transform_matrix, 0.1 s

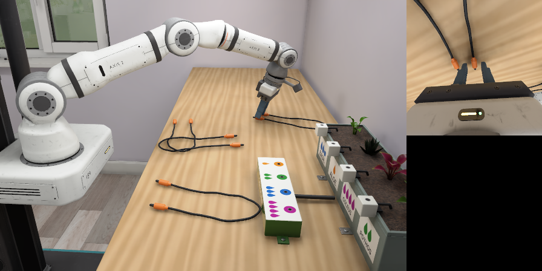R 659 366 28, -28 11 -95, -40 -92 0, 32. Base. Camera 544 -823 464, -7 91 -41, 100 8 0
matrix: 0.876 -0.395 -0.277 0.659 -0.378 -0.919 0.115 0.366 -0.300 0.004 -0.954 0.028; gripper: 0.032
base: 0.000 0.000 0.000

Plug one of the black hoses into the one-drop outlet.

matrix: 0.883 -0.376 -0.280 0.660 -0.359 -0.927 0.114 0.366 -0.302 0.000 -0.953 0.022
